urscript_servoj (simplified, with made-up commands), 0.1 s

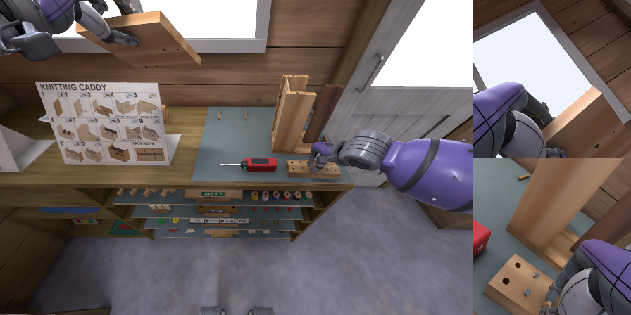R joints 82 67 -76 115 40 -58 60, 504 -262 59, 0 0 -100, 100 0 0, 1, tips 15 35 124, 16 59 125, 6 43 74, -10 40 66. L joints 114 78 -68 133 35 -46 65, 531 202 434, 74 -20 -64, -62 17 -76, 12, tips 17 -33 125, 23 -61 125, 7 -59 125, -11 -43 56. Torso joints 441. Base. Head 1 49. Camera 160 1 501, 66 1 -75, 1 -100 0
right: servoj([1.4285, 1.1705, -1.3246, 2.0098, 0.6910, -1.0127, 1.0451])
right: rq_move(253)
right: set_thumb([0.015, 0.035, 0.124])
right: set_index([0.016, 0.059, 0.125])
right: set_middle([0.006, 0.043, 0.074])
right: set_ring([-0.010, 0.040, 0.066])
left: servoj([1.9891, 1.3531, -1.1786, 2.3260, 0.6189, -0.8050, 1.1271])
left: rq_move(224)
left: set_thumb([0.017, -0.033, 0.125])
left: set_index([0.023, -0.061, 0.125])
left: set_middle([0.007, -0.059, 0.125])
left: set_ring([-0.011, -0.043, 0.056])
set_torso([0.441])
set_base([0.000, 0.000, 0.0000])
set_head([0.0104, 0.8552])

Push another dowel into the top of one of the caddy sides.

right: rq_move(255)
right: set_thumb([0.015, 0.039, 0.124])
right: set_index([0.016, 0.054, 0.125])
right: set_middle([0.006, 0.043, 0.075])
right: set_ring([-0.010, 0.040, 0.067])
left: servoj([1.9891, 1.3540, -1.1778, 2.3275, 0.6166, -0.8048, 1.1286])
left: rq_move(255)
left: set_thumb([0.017, -0.069, 0.107])
left: set_index([0.021, -0.046, 0.119])
left: set_middle([0.005, -0.041, 0.115])
set_base([0.000, 0.000, 0.0003])
